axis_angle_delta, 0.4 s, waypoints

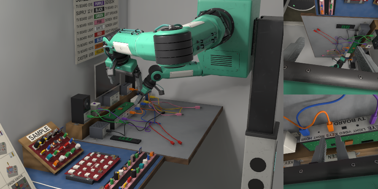R 587 -339 98, 51 -1 -86, 2 100 -1, 21. L 377 306 389, 3 -51 -86, 99 -10 10, 110. Base. Camera -227 1705 803, 34 -89 -29, -93 -36 1

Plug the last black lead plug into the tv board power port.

right position: -3.6 -2.1 4.1; rotation: 0.00 0.00 -1.00 22.6; gripper: 2.4
left position: -0.1 0.0 0.0
base: 0.0 0.0 0.0
